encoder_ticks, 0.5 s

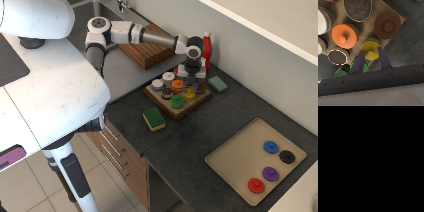R joints -56 100 93 110 81 84 83, 710 9 82, -1 0 -100, 70 -72 0, 34. Torso joints 636. Base. Camera 52 -574 951, 43 51 -75, 77 -63 1
1409,3184,3101,3297,2972,3008,2989,34,636,0,0,2048

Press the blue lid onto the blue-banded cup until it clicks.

1446,3222,3054,3271,2920,3045,2972,34,636,0,0,2048
